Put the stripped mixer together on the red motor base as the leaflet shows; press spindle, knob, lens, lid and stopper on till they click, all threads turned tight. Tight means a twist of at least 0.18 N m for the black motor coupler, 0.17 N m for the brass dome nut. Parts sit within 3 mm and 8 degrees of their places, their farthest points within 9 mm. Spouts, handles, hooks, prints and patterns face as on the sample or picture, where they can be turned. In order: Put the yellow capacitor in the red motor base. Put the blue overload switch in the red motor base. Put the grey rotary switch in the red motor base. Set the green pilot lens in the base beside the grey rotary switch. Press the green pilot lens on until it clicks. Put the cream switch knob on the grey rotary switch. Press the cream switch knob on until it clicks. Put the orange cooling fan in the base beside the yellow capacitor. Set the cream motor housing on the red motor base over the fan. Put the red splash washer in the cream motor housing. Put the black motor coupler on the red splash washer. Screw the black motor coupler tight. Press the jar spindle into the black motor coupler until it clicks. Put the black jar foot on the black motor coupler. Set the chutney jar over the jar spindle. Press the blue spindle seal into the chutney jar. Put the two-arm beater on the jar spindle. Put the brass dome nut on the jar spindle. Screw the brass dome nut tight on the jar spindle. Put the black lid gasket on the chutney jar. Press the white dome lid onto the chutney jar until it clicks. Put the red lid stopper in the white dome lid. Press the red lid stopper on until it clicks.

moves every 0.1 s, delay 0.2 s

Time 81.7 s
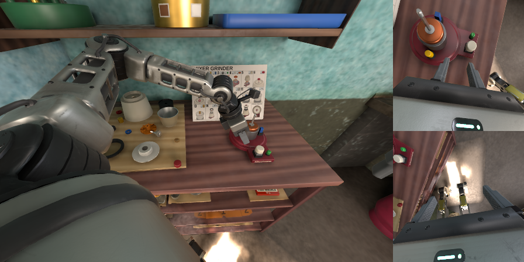C542 R584550268500600500574500433110e612506202 L540588339550586505509500400042e442525339 E542542

L449499518500497500500
L449499518500497500500
L449499519500497501500
L449499519500497501500
L449498519500497500500
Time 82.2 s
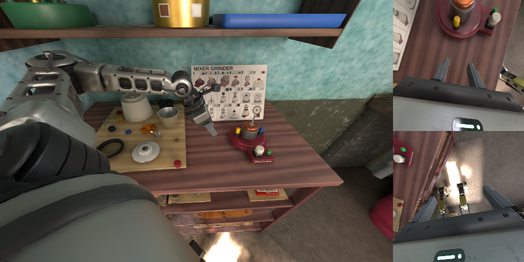C542 R584550268500600500574500433110e612506202 L513588349549587507515500401042e416532327 E542542

L449498518500496500500
L449499518500496501500e474517468
L449499518500497501500
L449499519500497500500
L448500519500497500500
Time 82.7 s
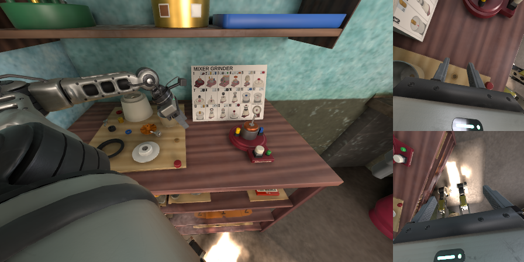C542 R584550268500600500574500433110e612506202 L485587359549587511521500402042e400541311 E542542

L449500518500497500500e490510480
L450502518500497501500e493510484
L450504518500497501500e495509487
L452508517500497500500e496506489
L457512516500497500500e497504492
